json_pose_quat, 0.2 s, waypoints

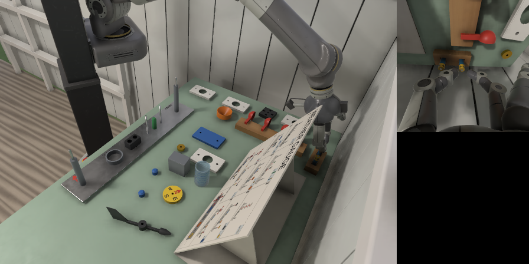R 526 -671 76, 23 -27 -94, 85 53 6, 18, tips 0 -22 176, 30 125 157, 0 20 178, -30 124 157. Base. Camera -125 -1028 665, 36 64 -68, 89 -45 4
{"arm": {"position": [0.526, -0.671, 0.076], "rotation": [0.167, 0.483, 0.857, -0.061], "gripper": 0.018, "thumb": [0.000, -0.022, 0.176], "index": [0.030, 0.125, 0.157], "middle": [0.000, 0.020, 0.178], "ring": [-0.030, 0.124, 0.157]}, "base": [0.000, 0.000, 0.000]}

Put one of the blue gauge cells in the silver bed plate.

{"arm": {"position": [0.525, -0.672, 0.065], "gripper": 0.015, "thumb": [0.000, -0.019, 0.176], "middle": [0.000, 0.017, 0.178]}}
